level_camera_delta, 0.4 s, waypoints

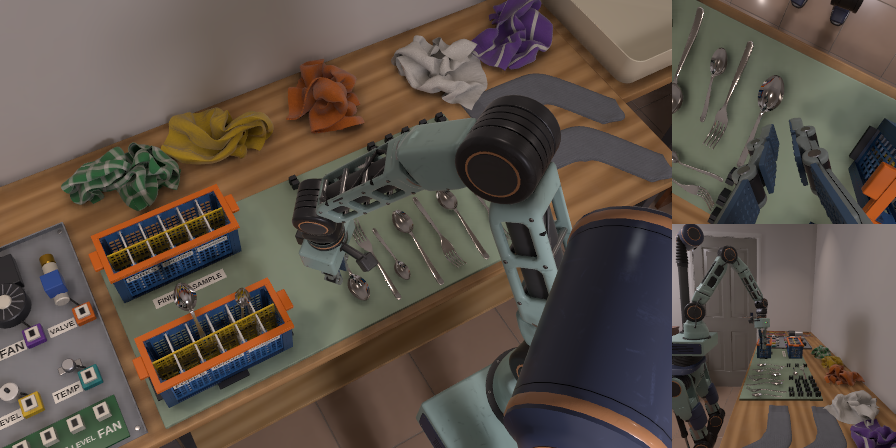R 29 1156 593, 13 98 14, -34 17 -92, 16. Base. Camera 2134, 2 86 51, 100 -2 0

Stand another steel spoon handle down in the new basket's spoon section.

R519522544502563528500 B500500500
